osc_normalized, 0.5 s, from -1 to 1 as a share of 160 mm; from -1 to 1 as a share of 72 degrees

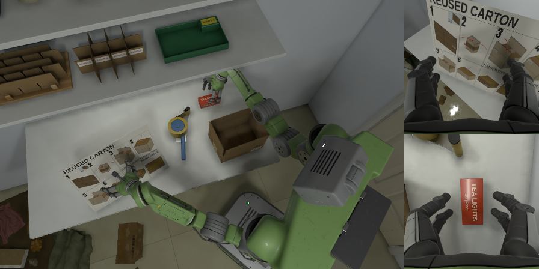R 679 -324 83, 19 30 -94, 84 -55 0, 78, tips 18 -47 146, 18 47 147, -18 48 146, -18 -48 147. L 665 340 236, 74 6 -67, 8 -100 0, 126, tips 18 74 147, 18 -74 147, -18 -74 146, -18 74 146. Base. Camera 207 354 1335, 25 -33 -91, -78 -63 1

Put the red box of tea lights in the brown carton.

[-0.003, -0.006, -0.278, -0.032, 0.026, 0.000, 0.02, 0.000, 0.040, 0.000, 0.000, -0.038, 0.000, 0.000, -0.044, 0.000, 0.000, 0.044, 0.000, 0.004, 0.002, -0.004, 0.000, 0.000, 0.000, -1.00, 0.000, 0.000, 0.000, 0.000, 0.000, 0.000, 0.000, 0.000, 0.000, 0.000, 0.000, 0.000, 0.000, 0.000, 0.000]
